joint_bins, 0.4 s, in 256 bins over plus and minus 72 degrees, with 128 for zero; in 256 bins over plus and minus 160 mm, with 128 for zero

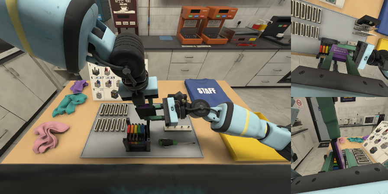R joints 63 48 -71 119 -55 26 -73, 366 -5 225, 1 99 -17, 99 2 17, 34. L joints 146 15 -118 118 -65 52 88, 360 5 291, 18 -15 -97, -2 -99 15, 39. Torso joints 501. Base. Head 0 46. Camera 116 0 587, 69 0 -72, 0 -100 0

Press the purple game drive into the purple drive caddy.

128 128 128 128 128 128 128 1 128 128 128 128 128 128 128 70 128 128 128 128 128 128
